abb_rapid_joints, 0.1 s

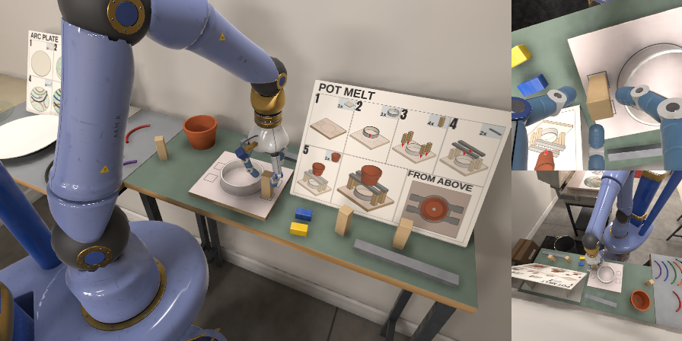R joints 4 16 19 115 -6 50 -62, 435 108 94, 0 0 -100, 17 99 0, 46, tips 0 -32 147, 27 15 147, -26 15 146. Torso joints 507. Base. Camera 131 -397 606, 36 67 -65, 87 -49 -3
MoveAbsJ [3.7,16.3,19.3,114.6,-5.6,50.3,-61.7], vmax, fine, tool0;
g_MoveTo 46.3;
Set_thumb [0.0,-32.4,146.7];
Set_index [26.6,15.1,146.6];
Set_middle [-26.5,15.1,146.3];
Set_torso [507.4];
Set_base [0.0,0.0,0.0];

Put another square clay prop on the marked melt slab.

MoveAbsJ [6.0,14.9,18.6,110.4,-4.4,55.9,-65.7], vmax, fine, tool0;
g_MoveTo 51.5;
Set_thumb [0.0,-33.6,146.6];
Set_index [28.4,16.1,146.8];
Set_middle [-29.3,16.4,146.7];
